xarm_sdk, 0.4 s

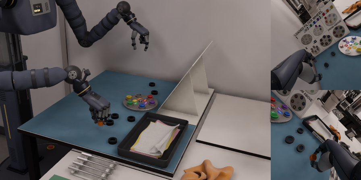R 518 -183 44, 0 0 -100, 99 16 0, 11, tips 15 27 124, 16 62 126, 7 45 63, -10 43 56, -22 41 51. L 475 326 209, 0 0 -100, -100 -1 0, 27, tips 15 -18 125, 15 -76 126, 6 -43 74, -10 -40 66, -22 -39 59. Base. Camera 1059 -1116 670, -35 84 -41, 92 40 2
right.set_servo_cartesian([518.5, -182.9, 44.1, -180.0, 0.2, 99.4])
right.set_gripper_position(98)
right.move_thumb(15.3, 27.3, 124.1)
right.move_index(15.9, 61.9, 125.7)
right.move_middle(6.8, 45.0, 63.0)
right.move_ring(-10.0, 43.4, 55.7)
right.move_little(-21.7, 41.5, 50.9)
left.set_servo_cartesian([474.9, 326.2, 209.0, -180.0, 0.0, -89.2])
left.set_gripper_position(237)
left.move_thumb(14.9, -17.9, 124.5)
left.move_index(14.8, -75.9, 125.6)
left.move_middle(5.9, -43.3, 73.9)
left.move_ring(-9.9, -40.4, 66.0)
left.move_little(-21.5, -38.7, 59.5)
base.move(0.0, 0.0, 0.0)

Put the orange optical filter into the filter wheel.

right.set_servo_cartesian([516.9, -154.6, 58.9, -179.9, 0.2, 102.0])
right.set_gripper_position(0)
right.move_thumb(16.1, 37.1, 121.3)
right.move_index(16.4, 52.8, 123.1)
right.move_ring(-10.2, 43.7, 55.4)
right.move_little(-21.3, 41.5, 50.9)
left.set_servo_cartesian([474.8, 326.4, 209.0, -180.0, 0.0, -89.2])
left.set_gripper_position(236)
left.move_thumb(15.0, -18.2, 124.4)
left.move_index(14.7, -75.7, 125.6)
left.move_middle(5.9, -43.5, 74.2)
left.move_ring(-10.0, -40.5, 65.1)
left.move_little(-21.2, -38.5, 59.5)
